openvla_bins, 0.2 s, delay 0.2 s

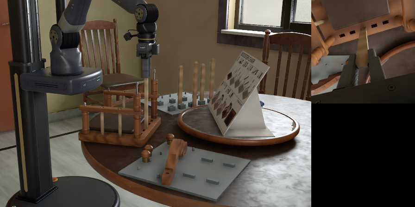R -34 -111 1485, -1 96 27, 25 -26 93, 19. Base. Camera 535, 1 -96 -27

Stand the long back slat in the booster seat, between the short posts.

128 130 129 128 128 128 1 128 128 128
